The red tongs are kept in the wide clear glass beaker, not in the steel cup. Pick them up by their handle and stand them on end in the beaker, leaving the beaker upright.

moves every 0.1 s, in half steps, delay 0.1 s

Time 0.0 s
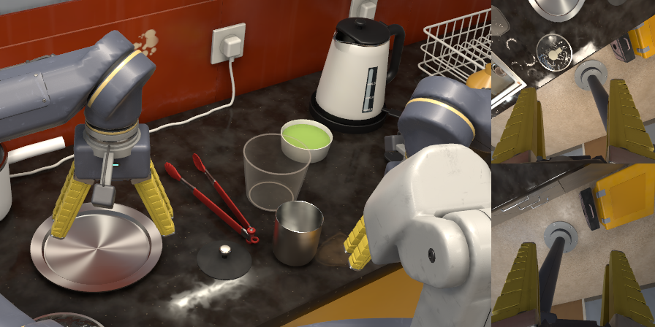C537 R572692452500600500599500513110e658642455 L474685450500600500599500513110e399642411

hold
L504498508
L509494522502496500496
L520494545502494498500
L533494570502490496489
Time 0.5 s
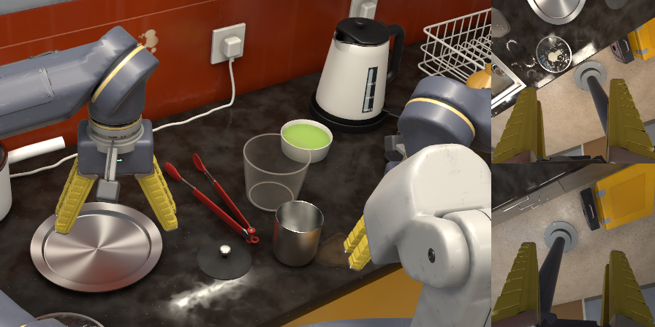C537 R572692452500600500599500513110e658642455 L475684453500600501599500515110e400642412

L540500588504488496500
L544508596506488496492
L544516596506488496500
L544522598504486496490
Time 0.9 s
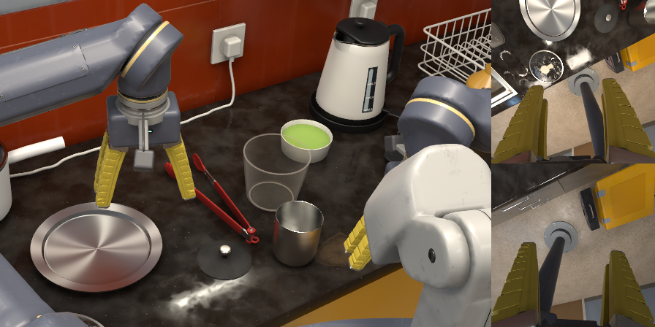C537 R572692452500600500599500513110e658642455 L483685471503600503597496523092e409642423

L544530596504486496500e556528555
L544536594506486494490
L542542592506486494500
L540544592506486494492
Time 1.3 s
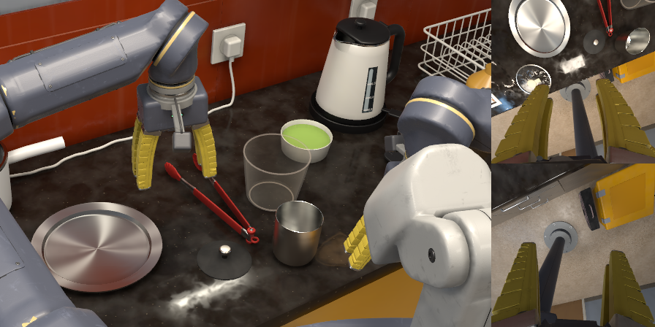C537 R572692452500600500599500513110e658642455 L492691491506600506594493532076e421646434

L540550590506488496500
L538552586506488496495
L538558584506486494500
L536562584506486494500e561552533
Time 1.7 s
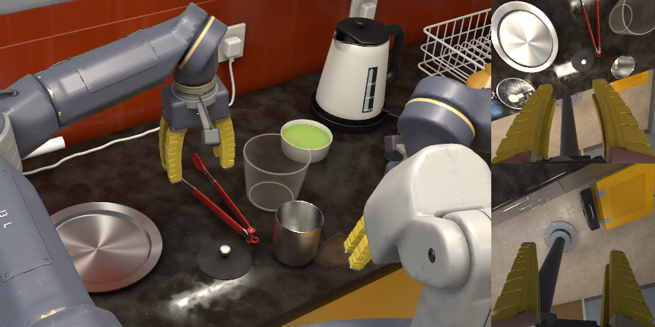C537 R572692452500600500599500513110e658642455 L501701509508599508591489541066e433653443

L534568580506486494500
L535570576506486494500
L533576572506486494500
L531580567506488494497
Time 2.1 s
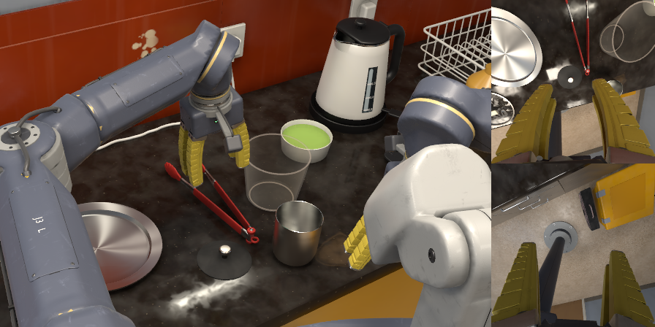C537 R572692452500600500599500513110e658642455 L508715525511599512586484549066e447663450

L527584561506488494500
L524584553504488496500
L516572539504492498500
L511552525504496498500
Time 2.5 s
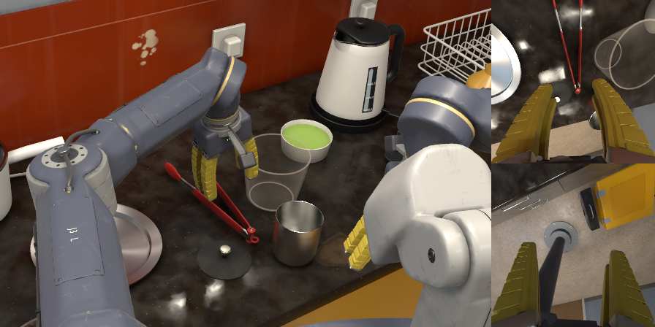C537 R572692452500600500599500513110e658642455 L514732537514598515581480556064e460672454

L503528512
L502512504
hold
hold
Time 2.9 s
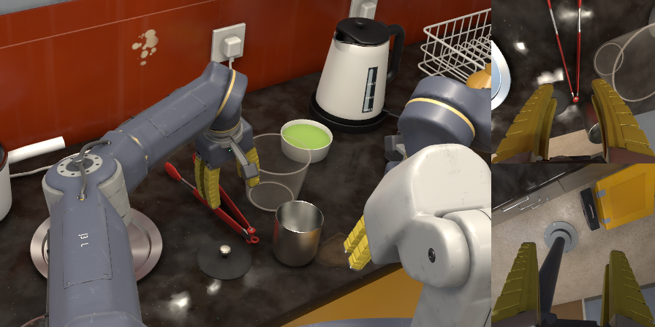C537 R572692452500600500599500513110e658642455 L515738539514598516580479556064e465676454

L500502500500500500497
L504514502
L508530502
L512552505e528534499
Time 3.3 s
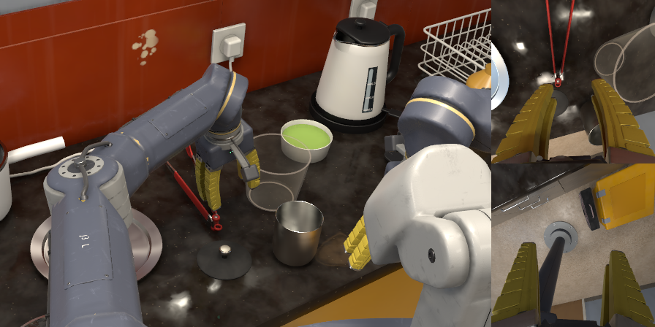C537 R572692452500600500599500513110e658642455 L515740540514598516580479556064e465677454

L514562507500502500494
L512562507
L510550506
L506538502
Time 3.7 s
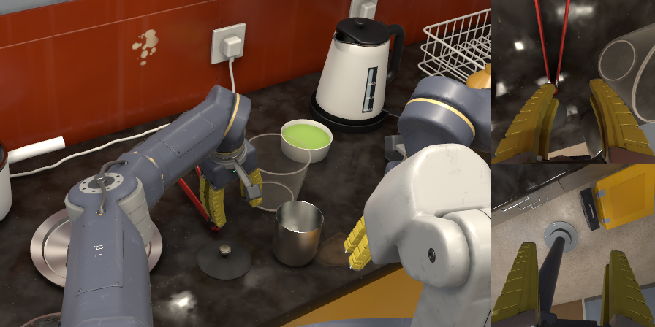C537 R572692452500600500599500513110e658642455 L517750541514598516580479556057e472683454

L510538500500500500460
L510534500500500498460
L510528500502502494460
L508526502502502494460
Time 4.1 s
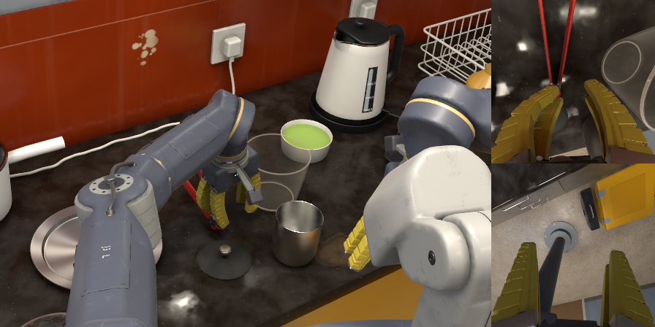C537 R572692451500600500599500513110e658642455 L518752541512598515580482557033e475684454

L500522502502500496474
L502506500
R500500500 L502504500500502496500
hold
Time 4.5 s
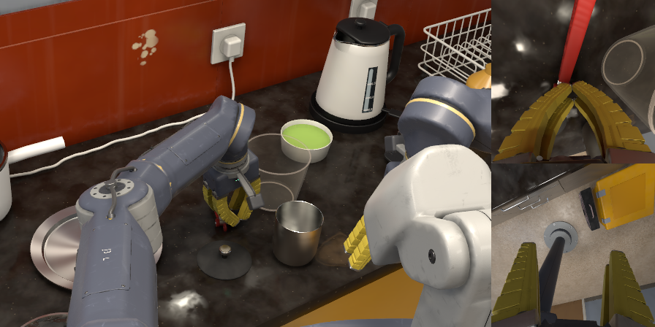C537 R572692452500600500599500513110e658642455 L518755541513598516580480556000e476686454

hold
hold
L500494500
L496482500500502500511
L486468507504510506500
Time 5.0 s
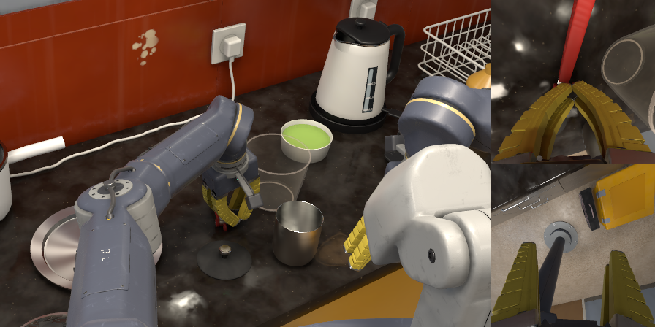C537 R572692452500600500599500513110e658642455 L518755541514598516581480556000e475685454

L477462517507520512533
L475468523511528517500
L475480527513530519529
L471488531515530519500
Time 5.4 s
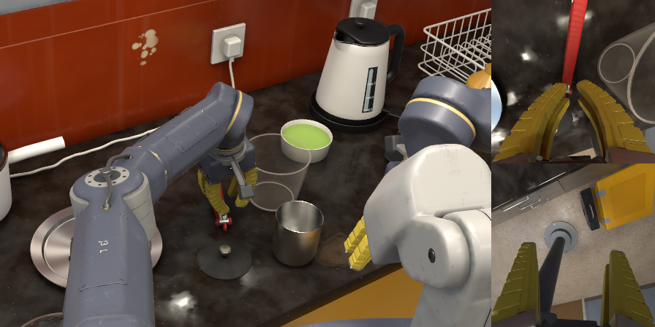C537 R573692452500600500599500513110e658642455 L514748544509598520588483544021e473681455

L470494535515530517500
L475498533511520513500
L481500525506510506500
L489500514502504502500
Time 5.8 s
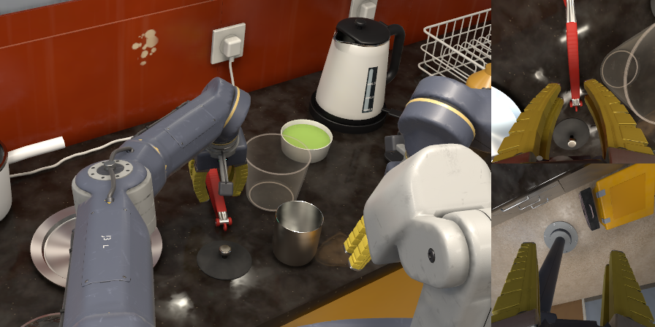C537 R572692452500600500599500513110e658642455 L509747551502596528596491525038e474679455

hold
hold
hold
L502510506
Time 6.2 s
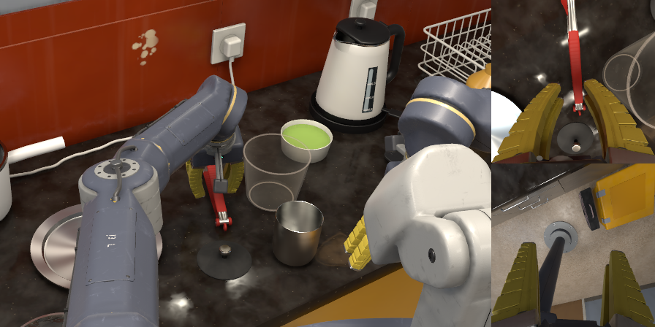C537 R573692452500600500599500513110e658642455 L507747552502596529597491523038e476678456

L504520510500500498496
L507532512
L506536510500500498500
L506534506
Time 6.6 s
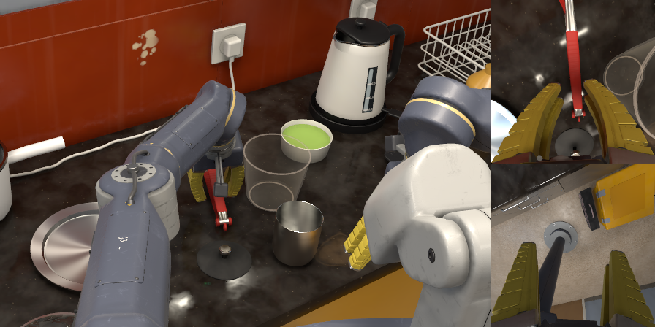C537 R572692452500600500599500513110e658642455 L508752554503596528597490523038e481680456

L504526502
L502514502
hold
hold
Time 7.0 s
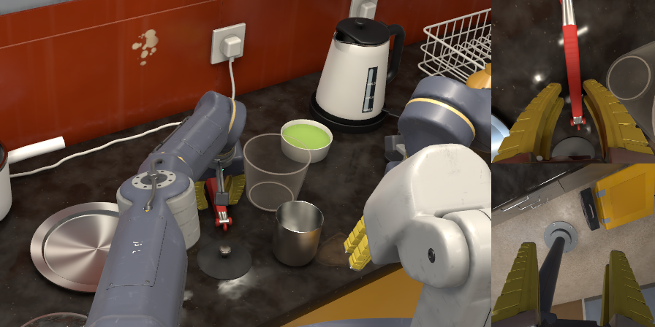C537 R573692452500600500599500513110e658642455 L509756555503596528597490523036e488682456

hold
hold
hold
L500500500500500500464
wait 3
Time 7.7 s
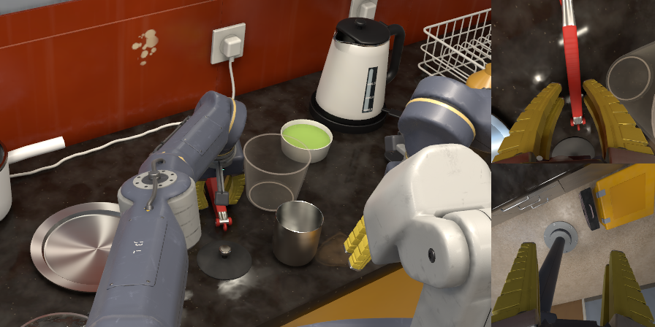C537 R573692452500600500599500513110e658642455 L509756555503596528597490523032e489682456

hold
hold
hold
hold
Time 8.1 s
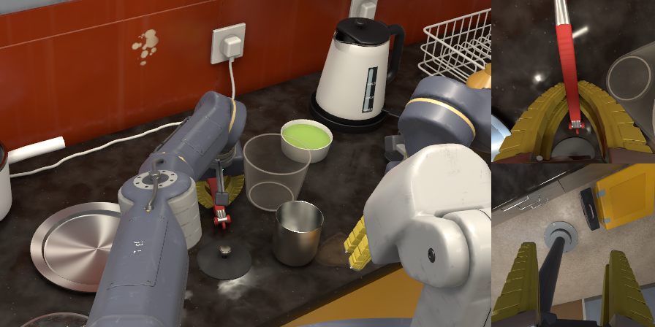C537 R573692452500600500599500513110e658642455 L509756555503596528597490523005e489682456

hold
hold
hold
hold
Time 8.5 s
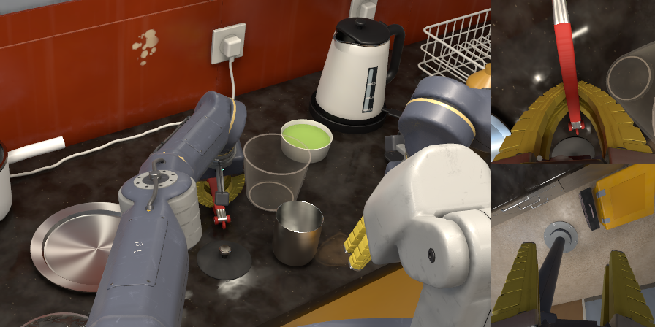C537 R573692452500600500599500513110e658642455 L509756555503596528597490523000e489682456

hold
L500498502
hold
hold
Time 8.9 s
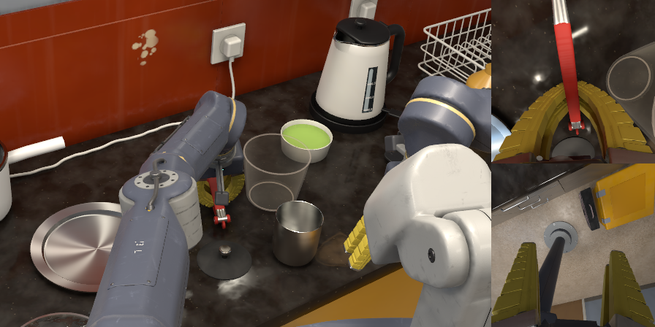C537 R573692452500600500599500513110e658642455 L509756555503596528597490523000e489682456

hold
L496486498
L494470494
L486444489
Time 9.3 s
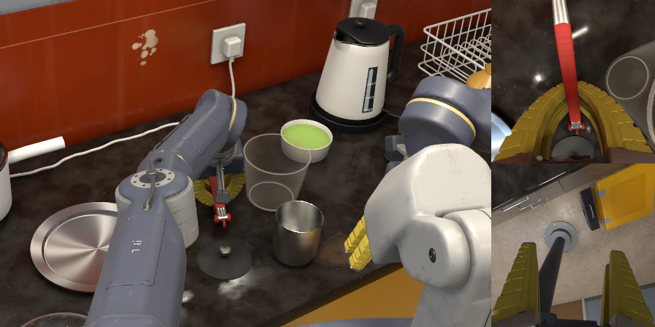C537 R573692452500600500599500513110e658642455 L509754555503596528597490523000e488682456

L487422485500500498500e418472498
L489402481500498494500
L495394482501496488500
L503392482501492480500
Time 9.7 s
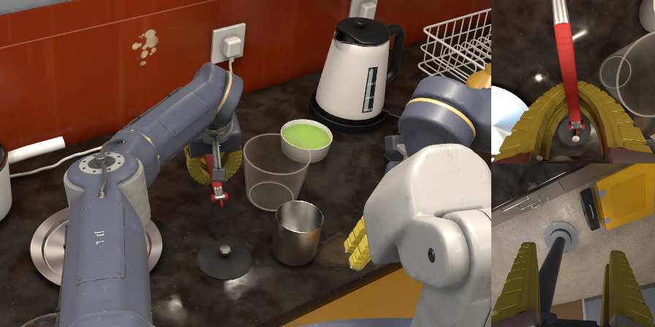C537 R573692452500600500599500513110e658642455 L506738551505596529596488524000e472676455

L511394484499488472500
L517402487499484468500
L523416489500484464500
L524428491500484464500
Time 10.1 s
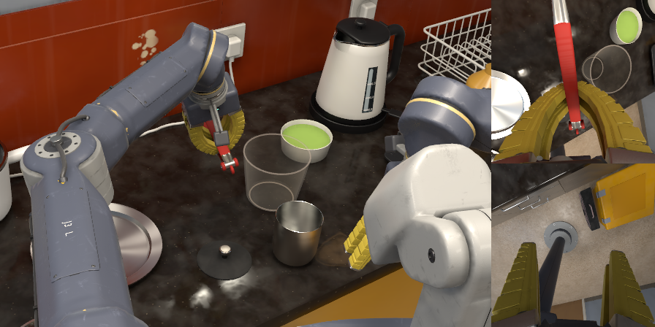C537 R573692452500600500599500513110e658642455 L509717548520593530590470533000e459668454

L526436493498486464500e478510491
L528440493496486464500
L528444493496486464500
L526444495494486464500
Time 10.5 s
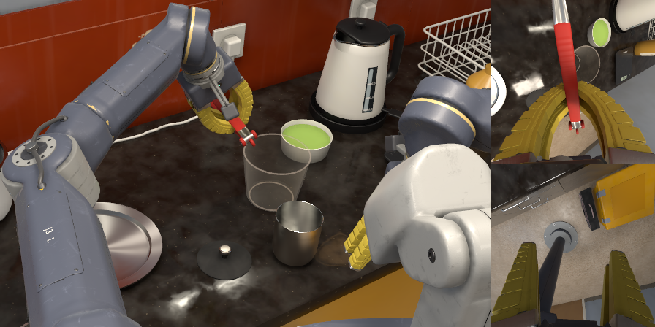C537 R573692452500600500599500513110e658642455 L514704547540586531575449543000e454669452

L528446495494486464500
L530450495492488466500
L528454495492488466500
L530454495490488464500
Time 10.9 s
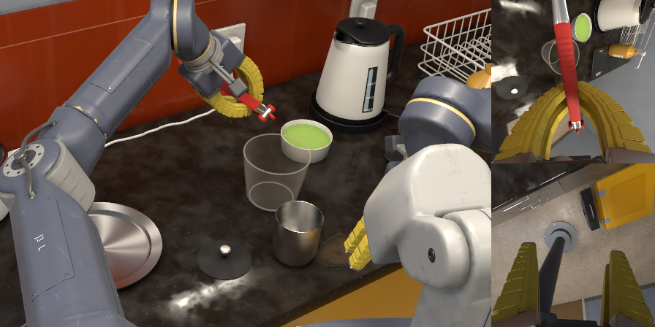C537 R573692452500600500599500513110e658642455 L520693546558575531556436552000e452671451

L530456497488490463500
L530460497488492465500
L530464497488492465500
L530466495486492465500
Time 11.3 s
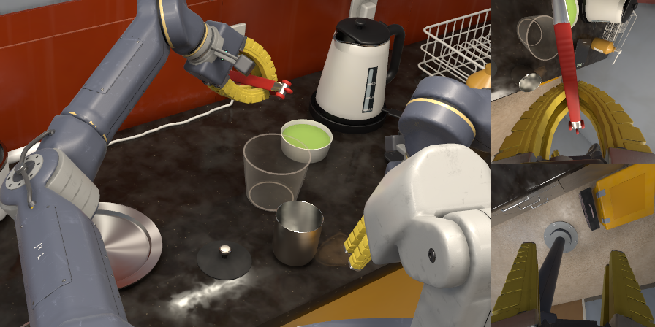C537 R573692452500600500599500513110e658642455 L526684545573562530534430562000e453674451

L530468495486494465500
L530472495486494465500
L528474495484496465500e524538499
L528478495484496465500
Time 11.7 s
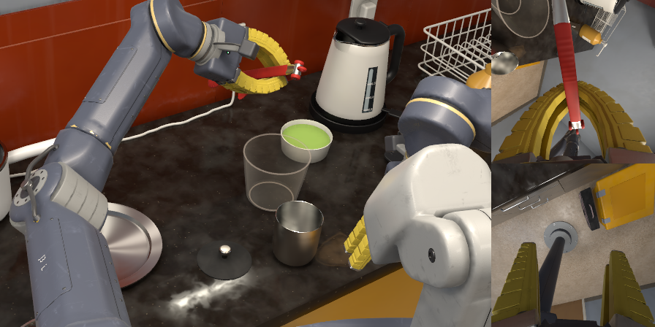C537 R573692452500600500599500513110e658642455 L532678544585545528513431571000e456679451

L528482495483498467500
L528486493481500467500
L526490493481500467500
L526494493481500467500
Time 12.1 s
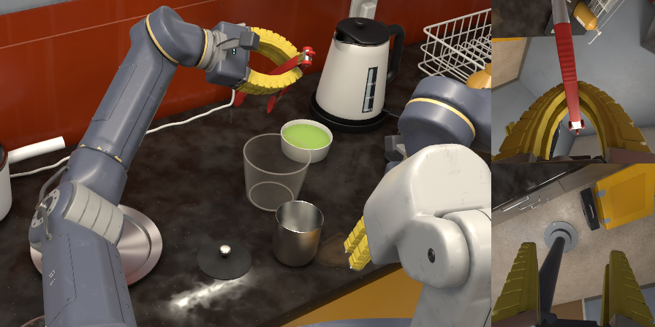C537 R573692452500600500599500513110e658642455 L538674543593527523497440580000e462686451

L522496493483502469500
L516498495487502477500
L510500496491502486500
L504500498
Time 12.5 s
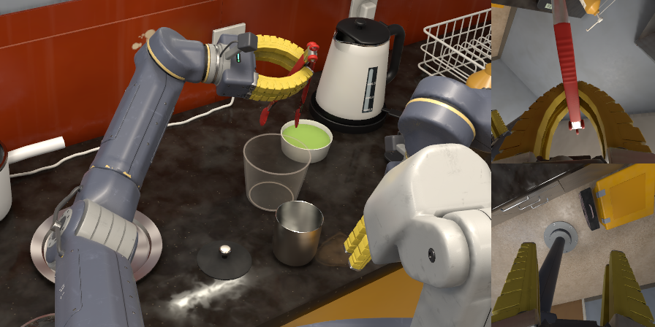C537 R573692452500600500599500513110e658642455 L542674542597511520488451586000e467693450

hold
hold
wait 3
L500500498
hold
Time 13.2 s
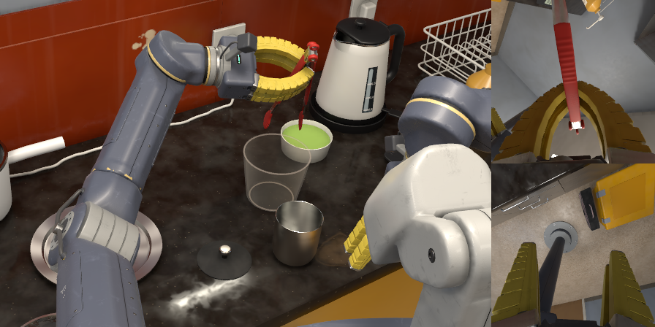C537 R573692452500600500599500513110e658642455 L543674541598510520487452587000e467694449

hold
hold
L498520502502498498500
L498544506504496496500
L496572508506496496500
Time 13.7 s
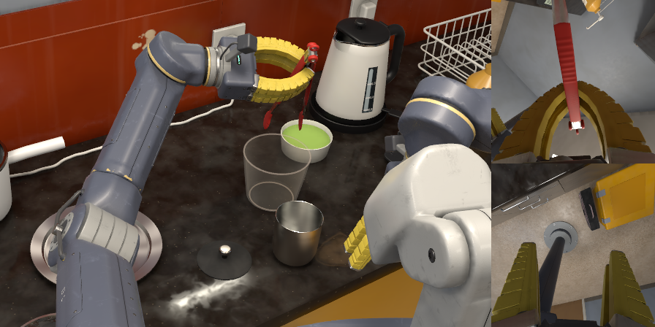C537 R573692452500600500599500513110e658642455 L543675541597510520487452587000e467695449

L498588506506496496500
L498598504
L500600502
L500592500
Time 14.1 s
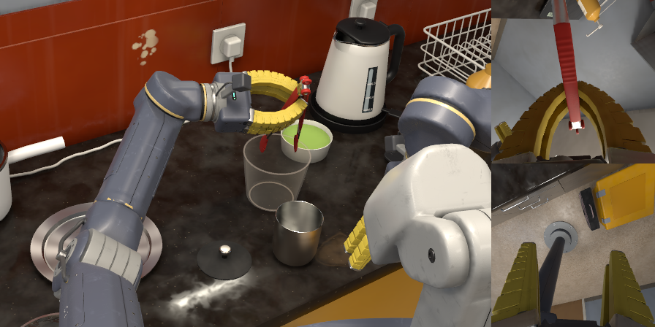C537 R573692452500600500599500513110e658642455 L542692543597506523483449585000e469704445

L500582500
L500564500
L500550500
L500532500
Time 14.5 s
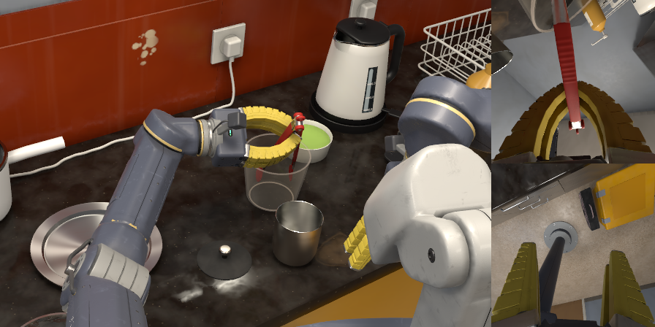C537 R573692452500600500599500513110e658642455 L542709543597506523483449585000e472708444

L500520500
L502508500
L500504500
hold
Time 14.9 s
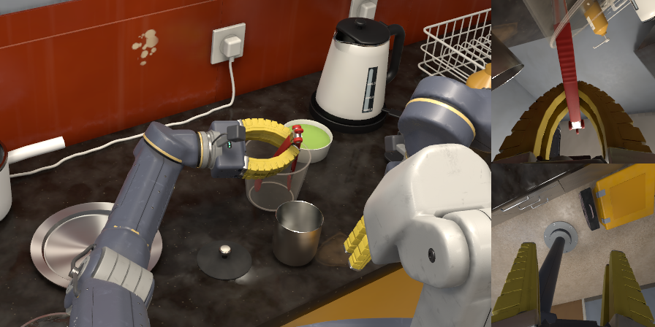C537 R573692452500600500599500513110e658642455 L542714543597506523483449585000e473709443

hold
L500498500500500500540
L500498500500500500540
L500500500500500500540
L500500500502500500540
L500500500502500500540
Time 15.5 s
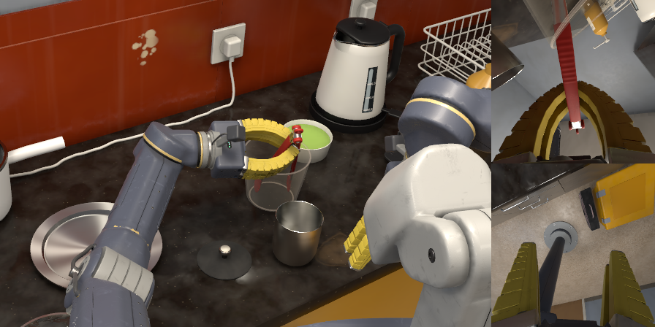C537 R573692452500600500599500513110e658642455 L542715543597506523483450585002e473709443

L500500500500500500540
L500502500500500500536
hold
hold
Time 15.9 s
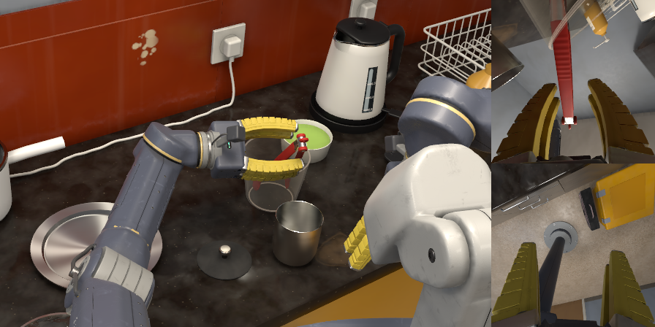C537 R573692452500600500599500513110e658642455 L542715543597506523483449584060e473709443

hold
hold
L490498498
L476496493e486512491
L454492488
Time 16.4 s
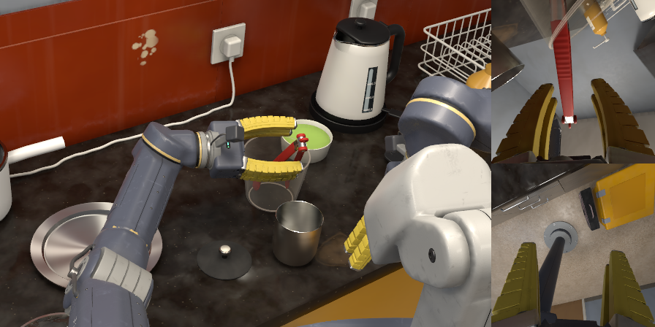C537 R573692452500600500599500513110e658642455 L541714542597506523483449584063e473709443

L439486485498500500508
L429478485
L429468483500500498513
L433458483
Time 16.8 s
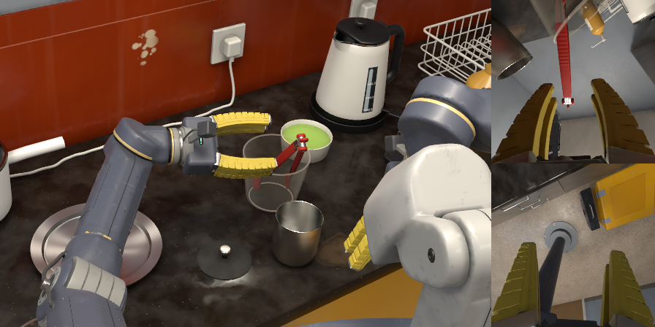C537 R572692452500600500599500513110e658642455 L528711539597507524483449585065e464711440

L439452483
L452456488
L468466493
L484480497
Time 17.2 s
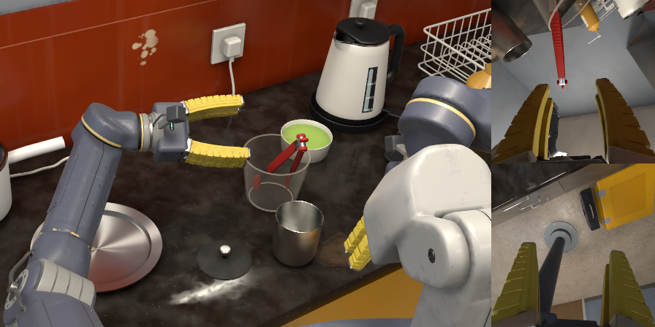C537 R573692452500600500599500513110e658642455 L517702536597506524483449584077e454710437

hold
hold
hold
hold
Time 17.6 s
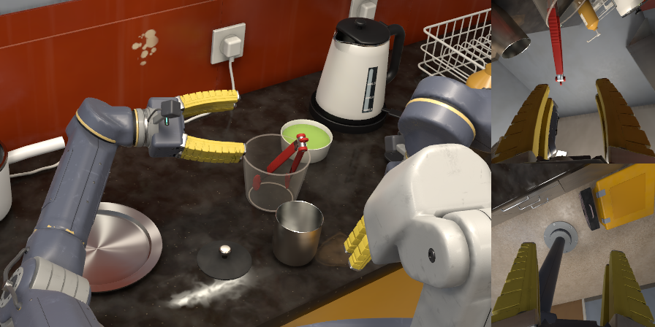C537 R573692452500600500599500513110e658642455 L515700536597506524483449584077e452709437

hold
hold
hold
hold
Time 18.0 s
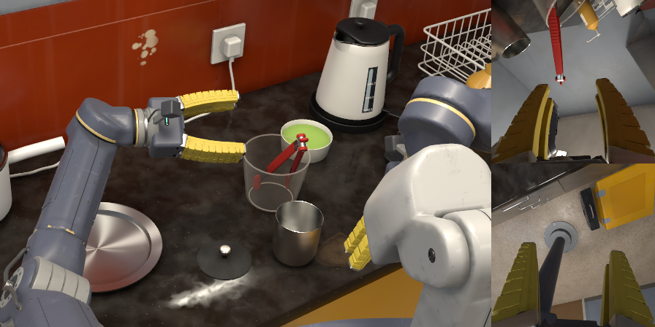C537 R573692452500600500599500513110e658642455 L515700536597506523483449584077e452709437

hold
hold
hold
hold
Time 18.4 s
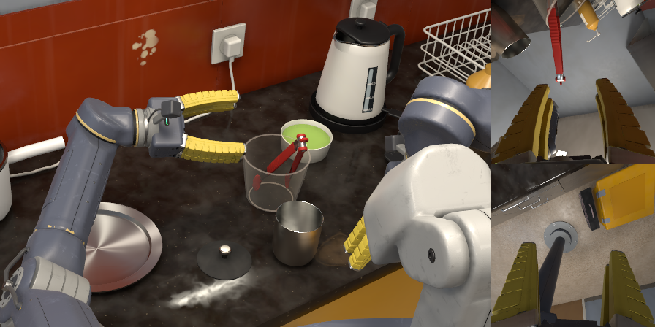C537 R573692452500600500599500513110e658642455 L515700536597506523483449584077e452709437

done
